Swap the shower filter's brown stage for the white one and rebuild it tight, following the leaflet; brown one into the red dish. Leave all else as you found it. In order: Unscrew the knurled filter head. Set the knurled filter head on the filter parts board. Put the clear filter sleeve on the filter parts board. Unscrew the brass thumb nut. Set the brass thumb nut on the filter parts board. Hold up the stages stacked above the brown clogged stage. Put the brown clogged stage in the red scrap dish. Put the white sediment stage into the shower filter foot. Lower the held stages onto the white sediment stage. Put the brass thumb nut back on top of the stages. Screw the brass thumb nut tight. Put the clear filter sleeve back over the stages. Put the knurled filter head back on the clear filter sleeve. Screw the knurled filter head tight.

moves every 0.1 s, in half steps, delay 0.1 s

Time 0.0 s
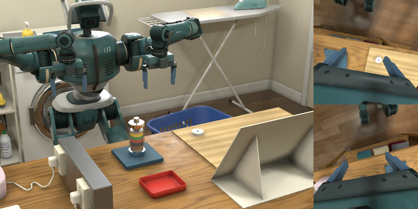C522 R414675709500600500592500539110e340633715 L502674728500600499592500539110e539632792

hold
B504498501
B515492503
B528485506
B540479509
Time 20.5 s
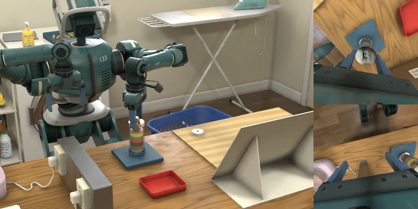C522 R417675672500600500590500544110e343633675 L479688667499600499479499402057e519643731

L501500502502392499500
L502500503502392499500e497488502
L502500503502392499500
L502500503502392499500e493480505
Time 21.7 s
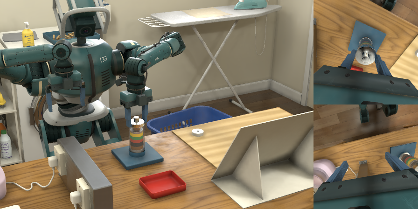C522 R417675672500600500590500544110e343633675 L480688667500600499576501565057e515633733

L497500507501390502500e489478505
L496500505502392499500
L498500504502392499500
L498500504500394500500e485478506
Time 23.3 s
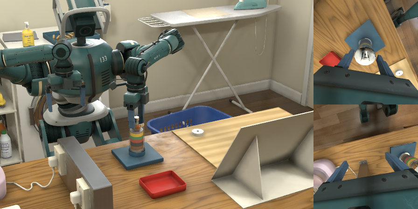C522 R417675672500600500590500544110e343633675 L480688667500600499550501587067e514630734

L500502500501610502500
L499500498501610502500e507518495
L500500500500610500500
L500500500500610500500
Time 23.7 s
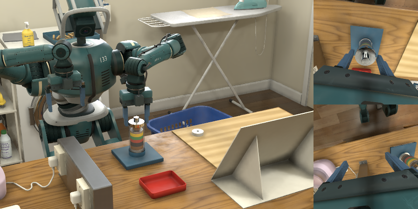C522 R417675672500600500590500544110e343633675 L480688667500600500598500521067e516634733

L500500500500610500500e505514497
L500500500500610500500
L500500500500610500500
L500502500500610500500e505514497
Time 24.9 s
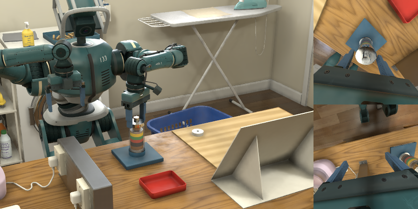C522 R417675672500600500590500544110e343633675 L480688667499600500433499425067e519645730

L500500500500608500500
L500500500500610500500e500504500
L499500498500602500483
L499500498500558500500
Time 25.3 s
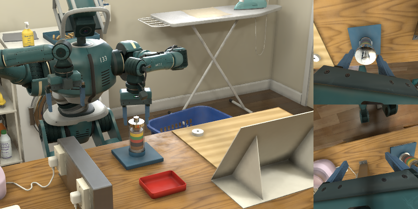C522 R417675672500600500590500544110e343633675 L480688667500600500400500498067e519647730

L500500500500504500500
L498500501498450501500
L498500501500410500500e501490504
L498500501500394500500
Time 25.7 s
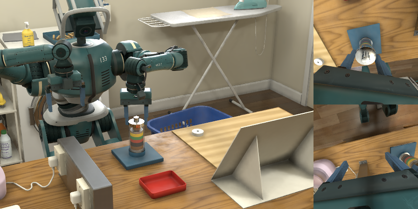C522 R417675672500600500590500544110e343633675 L480688667500600499401500488057e519647730

L498500501500390500490
L498500501500390500500e500490503
L498500501500392500500
L498500501500392500500e498486504
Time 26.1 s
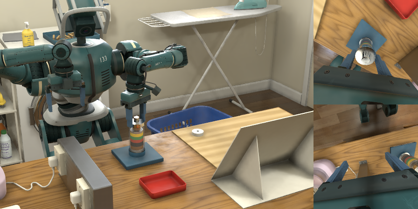C522 R417675672500600500590500544110e343633675 L480688667500600499442500419057e519645730

L500500503500392500500
L500500503500390500500e498486504
L500500503500390500500
L500500503500392500500e496482505
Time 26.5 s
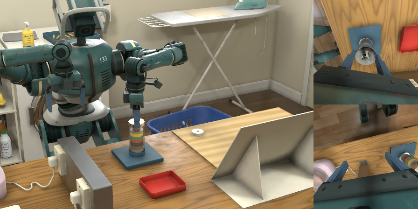C522 R417675672500600500590500544110e343633675 L480688667500600499521499402057e519642731

L500500503500392500500
L500500503500392500500
L501500504502390499500e496484505
L501500504502392499500
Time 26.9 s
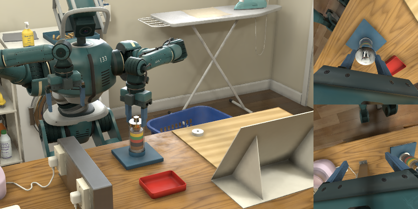C522 R417675672500600500590500544110e343633675 L480688667500600499586500449057e518639732

L501500504502392499500e493482505
L501500504502390499500
L501500504502390499500e492480506
L501500504502392499500
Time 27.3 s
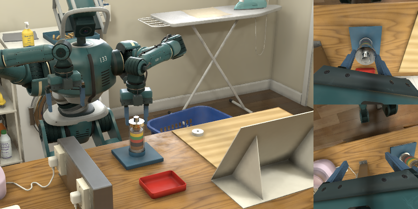C522 R417675672500600500590500544110e343633675 L480688667500600499596501528057e517635733

L501500504502392499500
L501500504502392499500e489478505
L501500504502390499500
L501500504502392499500
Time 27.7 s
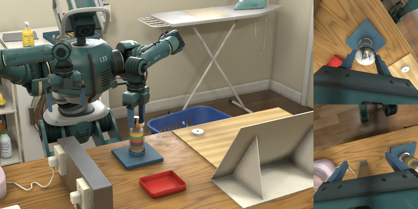C522 R417675672500600500590500544110e343633675 L480688667500600499544501590057e515631734

L501500504502390499500e485478503
L500500503503392500500
L500500503503400500500e483478504
L500500503502438499500
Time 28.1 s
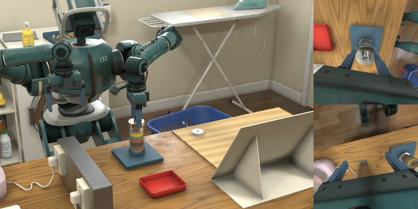C522 R417675672500600500590500544110e343633675 L480688667500600499464501593057e512627735

L500500503502478499500
hold
hold
L500500503503546500510
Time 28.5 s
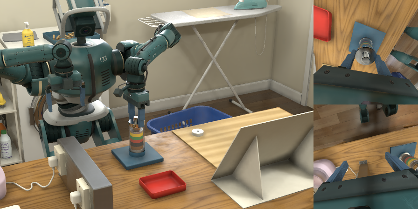C522 R417675672500600500590500544110e343633675 L480688667500600499448501585057e511625735

L500500503503594500500
L500500503501610502500e514520495
L500500500501610502500
L500500500500610500500
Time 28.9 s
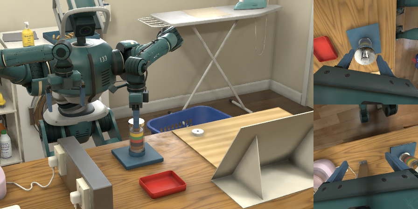C522 R417675672500600500590500544110e343633675 L480688667500600500511500599067e513628735

L502502499500610500500e512520496
L500500500500610500500
L499500498500610500500e508516497
L500502500501610502500
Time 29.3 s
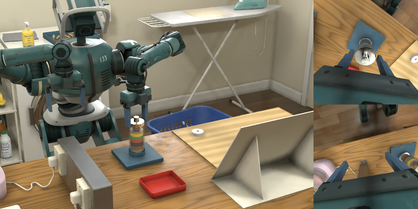C522 R417675672500600500590500544110e343633675 L480688667500600499581500558067e516633733

L500500500501608502500
L500500500500610500500e505516497
L500500500500608500500
L500500500500610500500e505514497
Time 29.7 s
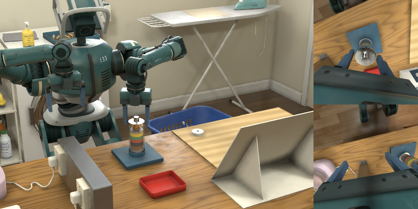C522 R417675672500600500590500544110e343633675 L480688667500600500598500479067e517637732

L500500500500608500500
L497500500500610500500
L500500500500610500500e503512498
L500500500501610502500
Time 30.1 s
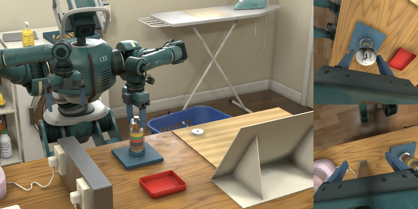C522 R417675672500600500590500544110e343633675 L480688667500600500551500414067e518641731

L500500500501610502500
L500502500500610500500e503512498
L500500500498610501500
L500498500498610501500e503510498
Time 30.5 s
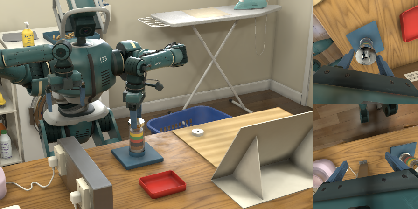C522 R417675672500600500590500544110e343633675 L480688667500600500470500404067e519643731

L500500500500612500500
L499502498500610500500e500510497
L499502498500608500500
L500498500500610500500
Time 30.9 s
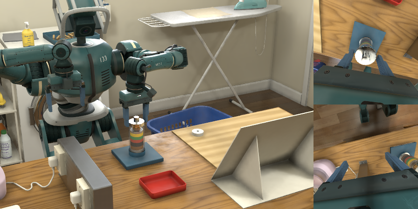C522 R417675672500600500590500544110e343633675 L480688667500600500409500458067e519646730

L500500500500602500483e500504500
L500500500500558500500
L500498500500504500500
L497498500498450501500
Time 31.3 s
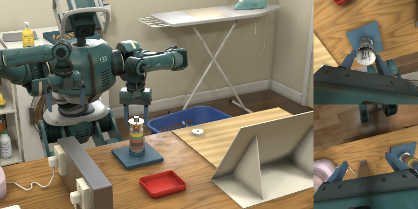C522 R417675672500600500590500544110e343634675 L480688667500600500401500513058e519647730

L497496500500410500500
L498496501500394500500e500488503
L498494501500392500490
L498492501500392500500e498484504
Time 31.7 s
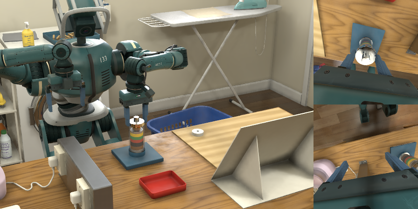C522 R417675672500600500590500544110e343633675 L480688667500600500414500449057e519646730

L500490500500390500500e496482505
L500490500500390500500e496482505
L500490500499390498500e496482505
L501490502499392498500e498486504
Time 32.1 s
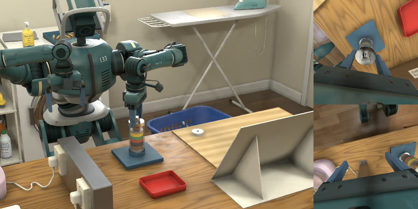C522 R417675672500600500590500544110e343633675 L480688667499600500479500402057e519643731

L501490502500390500500e498486504
L500490503500390500500e496480505
L500490503502390499500e493478505
L500490503502390499500e493480505
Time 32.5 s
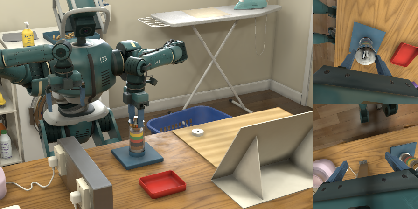C522 R417675672500600500590500544110e343633675 L480688667499600499558500418057e518640731

L501490504502392499500e493482505
L501490504502392499500e493482505
L501490504502392499500e492478506
L501490504502390499500e491478504
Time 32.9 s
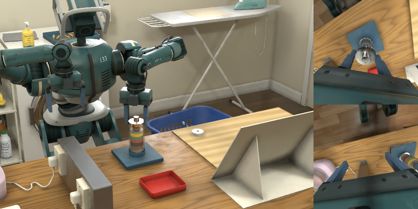C522 R417675672500600500590500544110e343633675 L480688667499600499599501488057e517637732

L499490506502392499500e491480504
L499490506502392499500e491480504
L499490506502390499500e489478505
L498490504502392499500e486476505
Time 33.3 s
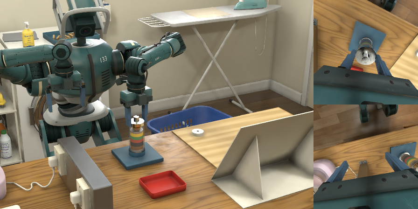C522 R417675672500600500590500544110e343633675 L480688667499600499576501564057e516633733

L498492504502390499500e486476505
L500500503502390499500e488480504
L503502500502392499500
L500500500500392500500e486480505
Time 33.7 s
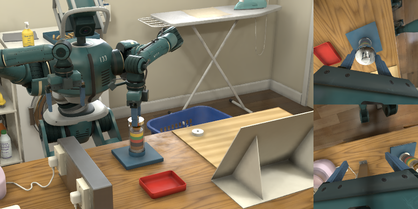C522 R417675672500600500590500544110e343633675 L480686667500600500504500600057e513628734

L500500500500398500500
L500500500500436500500
hold
hold
